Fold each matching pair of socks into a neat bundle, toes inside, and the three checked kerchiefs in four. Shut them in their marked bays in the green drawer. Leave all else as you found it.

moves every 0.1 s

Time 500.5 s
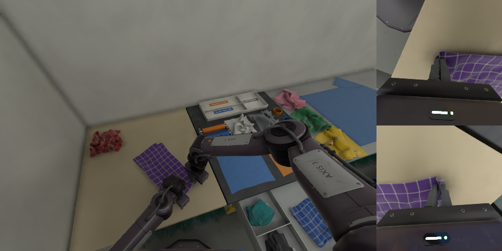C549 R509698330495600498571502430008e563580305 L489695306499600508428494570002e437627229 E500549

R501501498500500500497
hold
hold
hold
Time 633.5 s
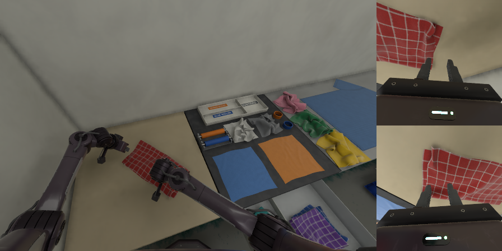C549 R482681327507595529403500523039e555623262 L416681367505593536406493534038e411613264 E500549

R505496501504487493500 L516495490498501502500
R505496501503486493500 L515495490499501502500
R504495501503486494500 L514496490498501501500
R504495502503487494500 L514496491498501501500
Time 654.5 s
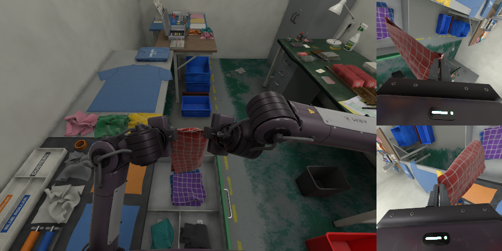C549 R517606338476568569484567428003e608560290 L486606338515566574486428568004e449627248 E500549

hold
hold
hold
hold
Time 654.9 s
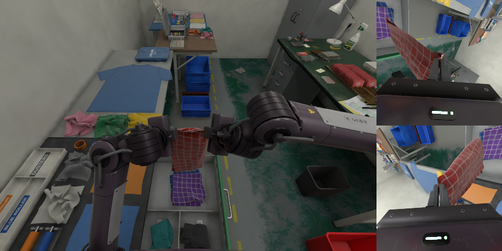C549 R517606338476568569484567428003e608560290 L486606338515566574486428568004e449627248 E500549

hold
hold
hold
hold
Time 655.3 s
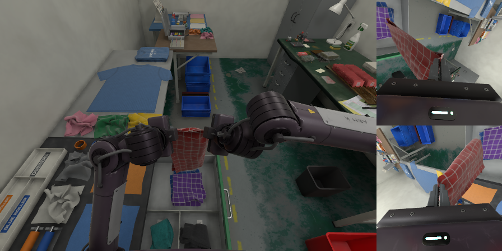C549 R517606338476568569484567428003e608560290 L486606338515566574486428568004e449627248 E500549

hold
hold
hold
hold
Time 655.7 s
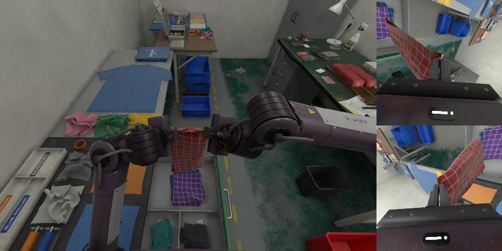C549 R517606338476568569484567428003e608560290 L486606338515566574486428568004e449627248 E500549

hold
hold
hold
hold
hold
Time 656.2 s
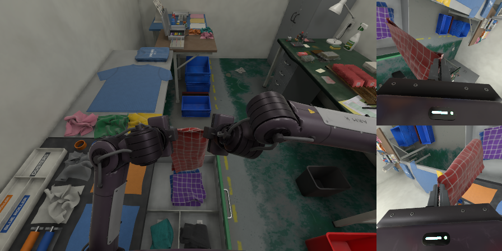C549 R517606338476568569484567428003e608560290 L486606338515566574486428568004e449627248 E500549

R498509490499499498500e498494503 L498509490499500501500
R497519481497499497500e493492506 L496520481497501502500
R495523477496499497500e491492509 L495524477496501502500
R495523477496499496500e487489512 L495524477496501502500e473500485
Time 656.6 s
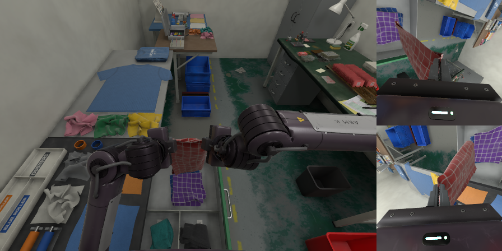C549 R516614331478572565488565425003e605556292 L485614331514569571489430571004e443627243 E500549

R496523477496499496500e484485513 L496523478496501502500e461496489
R497523478496499496500e484487513 L496524479495501502500
R498525479495500498500e489498508 L497526479494501502500
R499526479495501501500e497509502 L499526479493501502500e494499485
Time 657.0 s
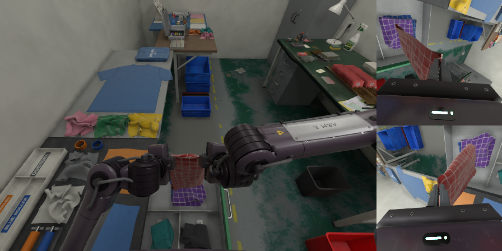C549 R515626322480577560491560421003e600553297 L484626322513575565492436576004e428626238 E500549

R500526478495500502500 L501526478491500502500e504502481
R501526478495500502500 L502527478491500502500e505502481
R501525478495501502500e507523493 L501526478491500502500e500499485
R499524480496501502500 L499525481492500502500e500499487
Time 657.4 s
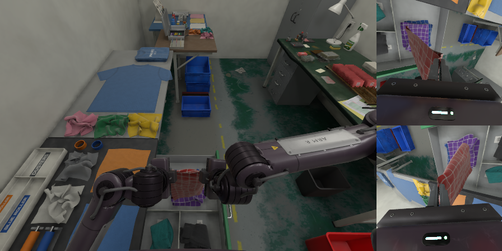C549 R515637313478581555488554416003e600561296 L484637313510583554493446584004e428626230 E500549

R499514488497500501500 L499515488495500501500e501500493
R499504495 L499505495e502500497
Le503500499
hold
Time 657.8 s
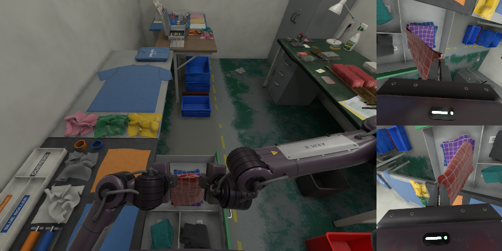C549 R515640311478582553488552415003e602564295 L484640311510585552494449586004e428626228 E500549

hold
hold
hold
L499500499
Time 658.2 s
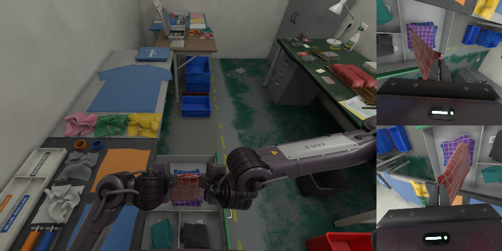C549 R515640311478582553488552415003e601564295 L484640311510585552494449586004e428626228 E500549

L498500499
hold
hold
hold
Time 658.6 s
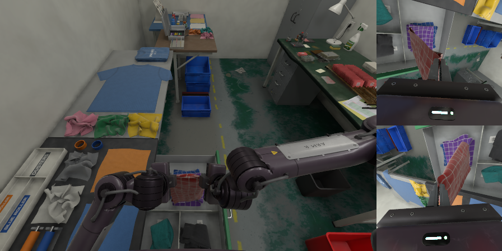C549 R515640311478582553488552415003e601564295 L483640311510585552494449586004e427625228 E500549

hold
hold
hold
R500501500 L500500500
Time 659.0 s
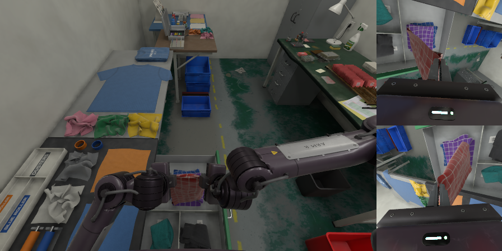C549 R515640311478582553489552415003e601564295 L483640311510585552494449586004e427626228 E500549

R500506506498501498500 L500506505499501501500
R500512511496501495500 L500513511498501503500
R500515514495501494500 L499516515497501504500
R500515516495502494500 L499515516497502504500
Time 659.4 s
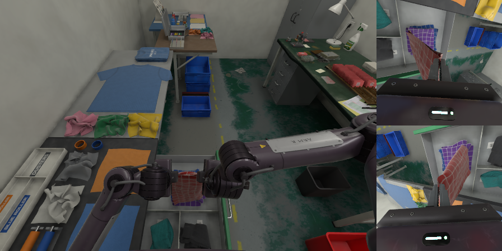C549 R515646316484586548491548413003e598565297 L483646317507587548497452587004e428626233 E500549

R500513518497501494500 L500513517498501502500
R500512519498500495500 L500512519499500501500
R500512520499500495500 L500512520499500500500
R500511521499500495500 L500512520498500500500
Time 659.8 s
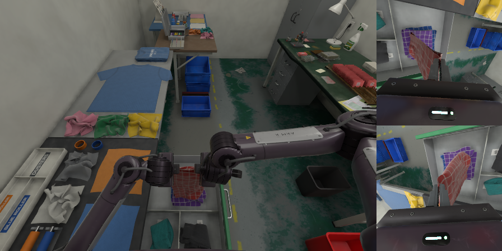C549 R515651325492589546494545411003e593566300 L484651326506588546499454589004e427626242 E500549

R500513521499500496500 L500513521
R500515522500500497500e491502504 L500514522499500500500
R500516521e493501503 L499515522499501500500
R500515521500500499500 L500516521498501500500
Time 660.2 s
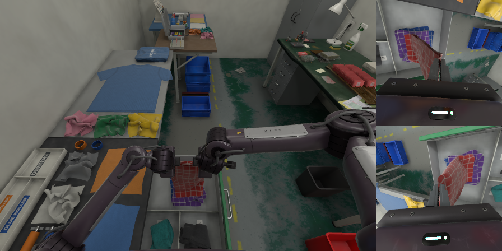C549 R516658335496589545496545411003e589567301 L484658336506590544499456590004e423623252 E500549

R500515519499500499500 L500516519
R501516518498500499500 L501516517498500500500
R501517517497500500500 L500517516
R501517516497500500500 L500517516498500500500
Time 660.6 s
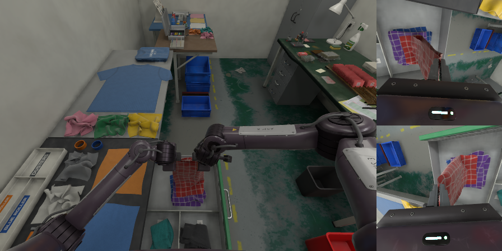C549 R516666344496591541496541409003e586570302 L484666344505591541500459591004e421619261 E500549

R500517516497500500500 L499517517498500500500
R500515515497500500500 L500515515
R500509508 L500509508
R500502501 L500502502
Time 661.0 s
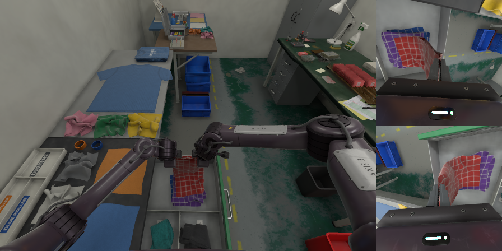C549 R516672349497592538496538408003e583572302 L484672349505592540499460592004e421617266 E500549

L500499498500500500500
L500498498
hold
hold
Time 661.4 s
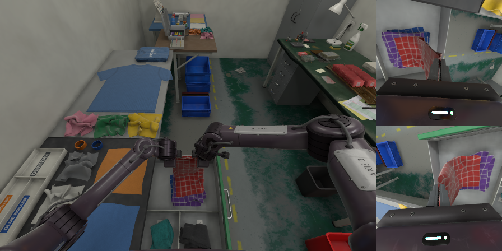C549 R516672349497592539496538408003e583572303 L484672349505592540500460592004e421617266 E500549

hold
R500499500
R500499500 L500499499
hold
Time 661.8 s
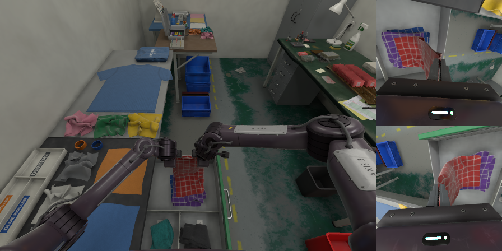C549 R516672349497592539496538408003e583572303 L484672349505592540500460592004e421617266 E500549

hold
hold
hold
R501509506499500500500 L501508507499500500500
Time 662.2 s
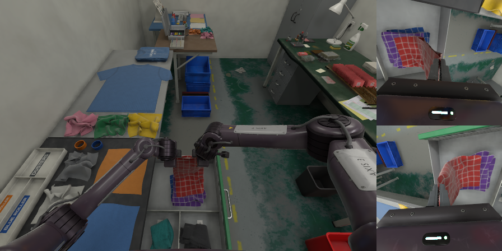C549 R516672350496592538496538408003e583572303 L484672350505592539499460592004e421617266 E500549

R502518514498500500500 L501518514498500500500
R502521518 L501521517497500500500
R501521518499499501500 L502521517
R502520517498499501500e483508502 L502520516498500500500
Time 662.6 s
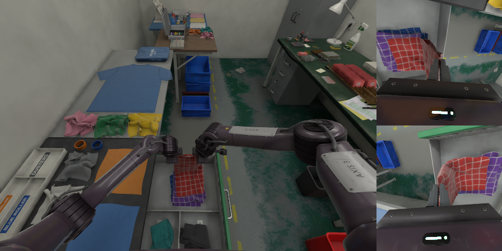C549 R516682357496593535497535407003e578576302 L485682357505593536499464593004e425615272 E500549

R501520515 L501519516498500500500
R501520515499500500500 L500520516498500500500
R501522516498500500500 L500522516498501500500
R501523517498500500500 L501523516498501500500
